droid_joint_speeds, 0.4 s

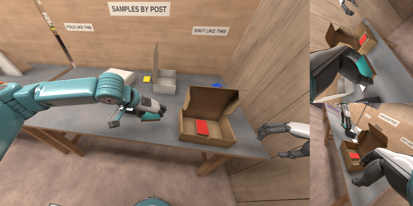R joints 7 48 36 120 95 -95 -24, 388 -361 925, 0 25 -97, 71 68 18, 52, tips 15 13 124, 21 80 125, 4 80 125. L joints 91 44 -80 128 63 -62 3, 466 72 913, 33 8 -94, -23 97 1, 79, tips 15 -2 125, 21 -95 126, 4 -96 125. Torso joints 218. Base. Head 8 45. Camera 187 11 1273, 70 10 -71, 14 -99 0

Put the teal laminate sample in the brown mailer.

[0.00, 0.00, 0.00, 0.00, 0.00, 0.00, 0.00, 0.46, 0.000, 0.000, 0.000, 0.000, 0.000, 0.000, 0.000, 0.000, 0.000, 0.05, -0.77, -0.08, -0.52, 0.04, 0.02, -0.16, 0.34, 0.000, 0.000, 0.000, 0.000, 0.000, 0.000, 0.000, 0.000, 0.000, -0.001, 0.000, 0.000, 0.000, 0.00, 0.00]
